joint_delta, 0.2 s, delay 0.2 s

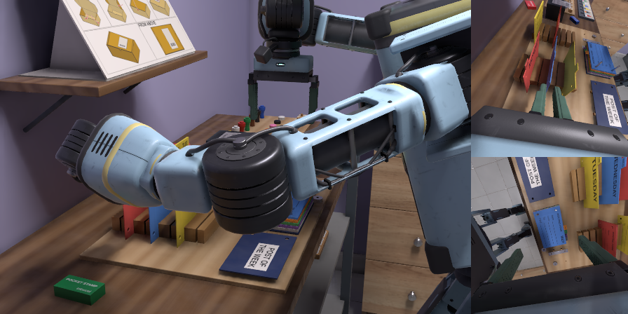R joints 114 12 -79 113 100 -99 12, 335 10 1090, 0 0 -100, 100 0 0, 110. L joints 86 51 -71 79 124 -70 -75, 546 232 977, 0 -77 -64, -100 0 0, 14. Torso joints 468. Base. Camera 73 1080 1357, 31 -90 -31, -95 -32 0

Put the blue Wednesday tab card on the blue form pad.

L486478494507479530514500
